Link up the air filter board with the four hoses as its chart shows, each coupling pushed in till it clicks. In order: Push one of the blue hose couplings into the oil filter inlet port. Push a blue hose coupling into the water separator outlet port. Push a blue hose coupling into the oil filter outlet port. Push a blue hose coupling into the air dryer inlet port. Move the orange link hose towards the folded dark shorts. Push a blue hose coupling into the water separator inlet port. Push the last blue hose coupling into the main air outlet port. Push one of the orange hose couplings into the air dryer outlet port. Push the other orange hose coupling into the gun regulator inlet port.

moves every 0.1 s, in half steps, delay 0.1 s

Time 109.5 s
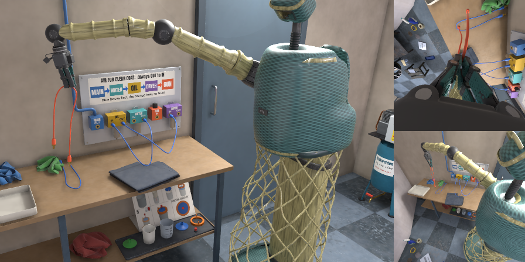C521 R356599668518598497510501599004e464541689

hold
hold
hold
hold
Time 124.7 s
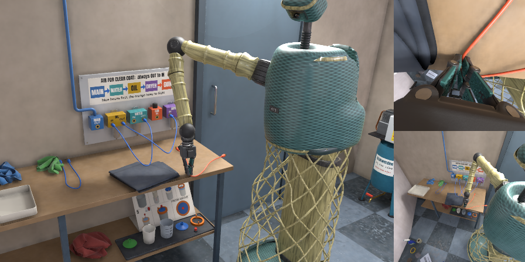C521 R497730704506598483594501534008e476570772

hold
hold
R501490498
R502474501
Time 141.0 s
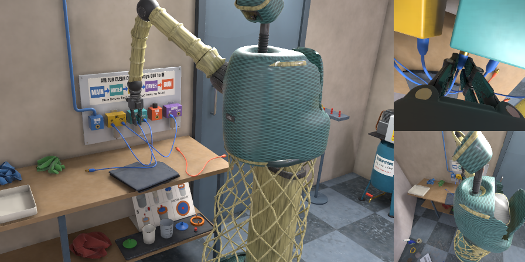C521 R414683772502600497586500551015e442519729

R490500517
R486500522
R484500526
R483500527
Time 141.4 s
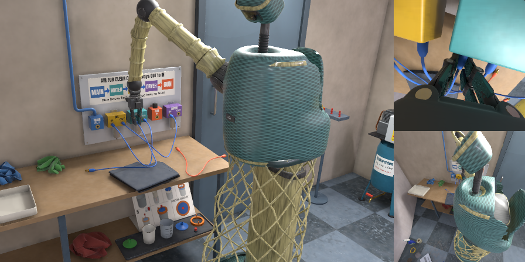C521 R414683773502600496586500551015e441519730

R483500532
R484500530
R481498531
R480498532
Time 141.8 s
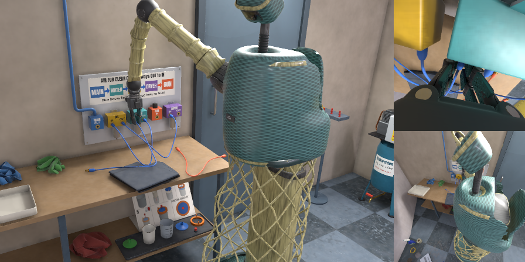C521 R413684774503600495586500552016e441520731

R481498531
R498504503500500500500
hold
hold
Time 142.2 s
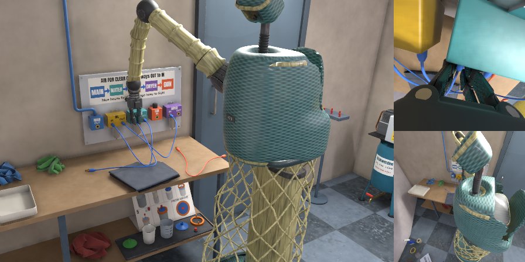C521 R413684775503600494586500552016e441521732

hold
R498502503
hold
hold
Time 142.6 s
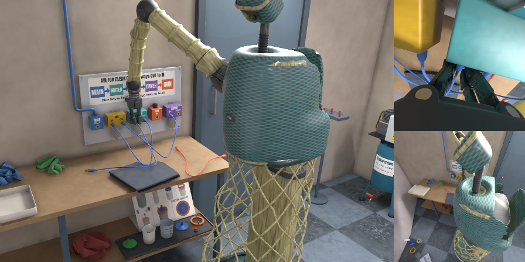C521 R413684775503600494586500551015e441520731

hold
hold
hold
R499502502500500500540
R502500501500500500540
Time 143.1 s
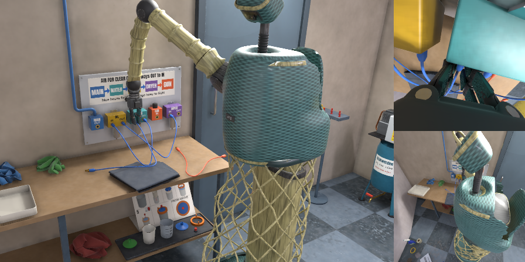C521 R413684775503600494586500551016e441520731

R503492499500500500540
R505482496
R510470487
R515462476500496500500
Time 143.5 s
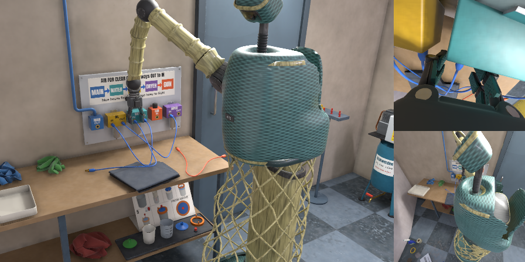C521 R413682775503600494586500551060e442519730

R519460465502492501500
R525466455502490501500
R524474445500486500500
R517484438500482500500
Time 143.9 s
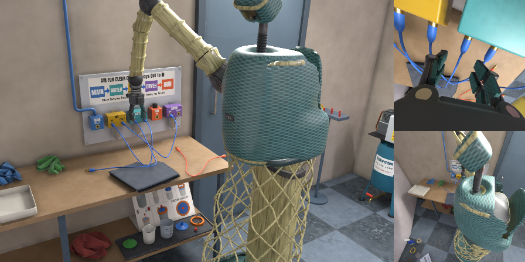C521 R418674767503600495582501557060e446511725

R494492433502478501500
R470498430500476500500
R442504430500474500500
R425506426502472501500
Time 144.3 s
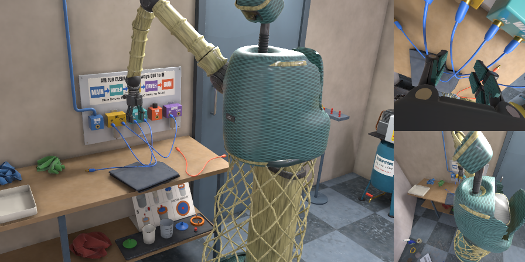C521 R415673752503600496572501570060e447507718

R418504422502472501500
R418506422502472501500
R423518427501470503500
R426536434499470502500e463540461
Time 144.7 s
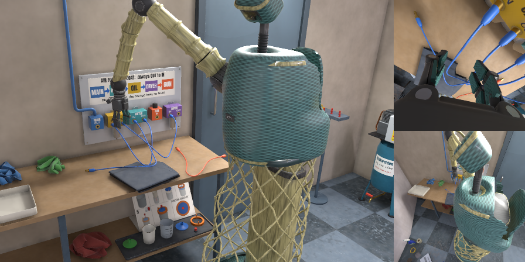C521 R397674736503600499555499584060e441511703

R430556441499472502500
R434570443501472503500
R440576445500470504500
R443580447500470504500
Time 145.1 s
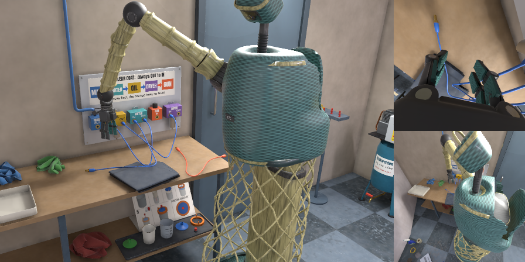C521 R382687722503600500535499594060e431522695

R444582450500472504500
R444582450500472504500
R450572455500476504500
R458558465501480503500
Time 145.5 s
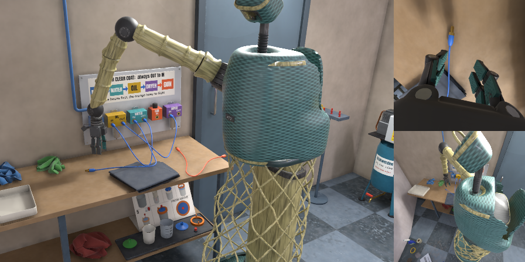C521 R370705711501600500514500599060e422539691

R471540475499484502500
R482524484499490502500
R492510493
hold
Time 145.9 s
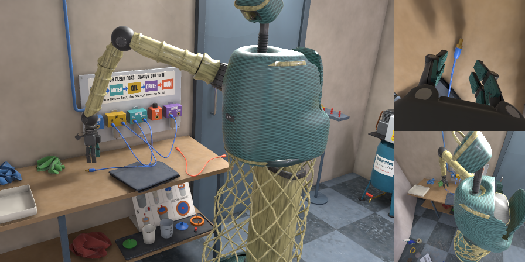C521 R364713705501600500504500600060e418550689

hold
hold
R503508499499500502474
R502520497499502502500
